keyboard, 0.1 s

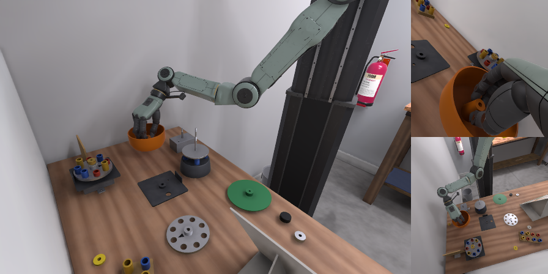R -223 446 797, -7 99 -10, -58 -12 -80, 17, tips 18 38 148, 32 74 149, 9 75 150, -13 52 67. Base. Camera 1401, 2 48 88, 100 -3 0

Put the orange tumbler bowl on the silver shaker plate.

> d12 r14 s4 e1 x15
